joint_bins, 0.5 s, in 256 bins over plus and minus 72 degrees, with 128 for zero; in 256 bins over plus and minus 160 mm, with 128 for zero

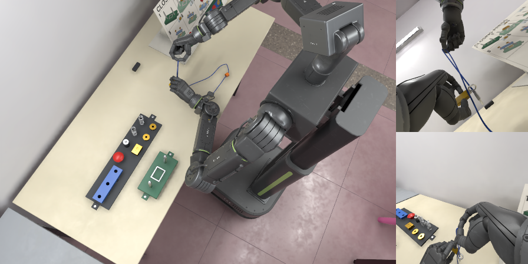R joints 83 30 -92 107 59 -36 85, 491 91 201, -22 63 -74, 94 33 0, 0, tips 15 33 91, 18 42 92, 6 38 53, -8 36 47, -18 35 43. L joints 15 38 -65 110 -73 -67 102, 494 123 74, 88 3 -47, -47 -2 -88, 5, tips 15 -26 90, 15 -50 92, 6 -38 53, -8 -36 47, -18 -35 43. Torso joints 724. Base. Camera 80 643 1292, 15 -32 -94, -79 -60 8

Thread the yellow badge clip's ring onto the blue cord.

122 133 128 135 119 127 133 0 128 128 128 128 128 128 128 128 128 128 128 128 128 128 128 128 129 128 128 127 128 130 0 128 128 128 128 128 128 128 128 128 128 128 128 128 128 128 128 128 128 128
